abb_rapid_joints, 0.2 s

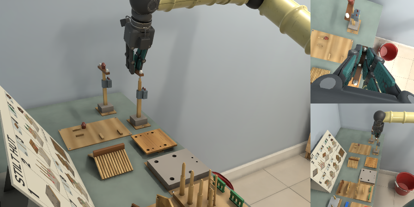R joints 124 44 68 103 94 90 -80, 775 -248 214, 24 -23 -94, -72 -70 -1, 13. Torso joints 505. Camera 435 655 519, 25 -87 -42, -96 -29 2
MoveAbsJ [123.9,44.1,67.6,102.8,94.4,90.1,-80.2], vmax, fine, tool0;
g_MoveTo 13.4;
Set_torso [505.1];

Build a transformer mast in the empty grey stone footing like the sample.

MoveAbsJ [124.0,44.2,67.5,103.1,94.0,90.1,-80.2], vmax, fine, tool0;
g_MoveTo 0.0;
